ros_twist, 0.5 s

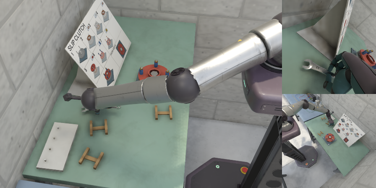R 673 7 883, 3 -6 -100, 5 -100 6, 2, tips 18 36 105, 19 59 109, 6 45 63, -10 43 56, -22 42 51. Base. Camera 360 815 1875, 12 -68 -73, -99 -17 0

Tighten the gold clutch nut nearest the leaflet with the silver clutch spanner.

twist: {linear: {x: 0.000, y: 0.000, z: 0.000}, angular: {x: 0.00, y: 0.00, z: 0.00}}
gripper: {position: 0.000}
thumb: {thumb_x: 0.000, thumb_y: 0.000, thumb_z: 0.000}
index: {index_x: -0.001, index_y: -0.002, index_z: 0.000}
middle: {middle_x: 0.000, middle_y: 0.000, middle_z: 0.000}
ring: {ring_x: 0.000, ring_y: 0.000, ring_z: 0.000}
little: {little_x: 0.000, little_y: 0.000, little_z: 0.000}
cmd_vel: {linear: {x: 0.000, y: 0.000}, angular: {z: 0.000}}
